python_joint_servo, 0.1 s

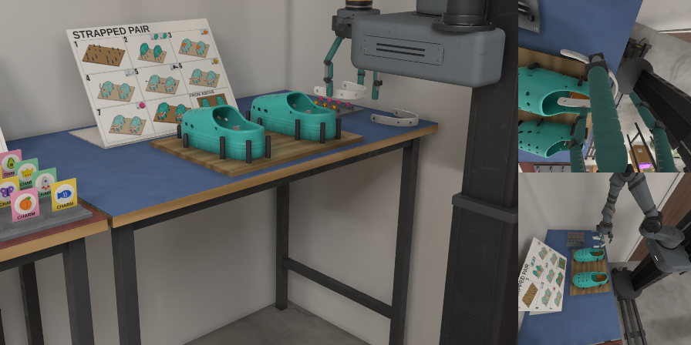R joints 18 15 41 133 -3 7 -2, 442 -197 117, 0 0 -100, -52 -85 0, 111. Torso joints 869. Base. Camera -588 1031 449, 71 -63 -32, -66 -75 0
arm.servo_j([0.306, 0.266, 0.715, 2.314, -0.049, 0.128, -0.036])
arm.gripper.move(0.111)
torso.move(0.869)
base.move(0.000, 0.000, 0.000)

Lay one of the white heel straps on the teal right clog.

arm.servo_j([0.210, 0.244, 0.701, 2.386, 0.019, 0.070, 0.029])
arm.gripper.move(0.101)
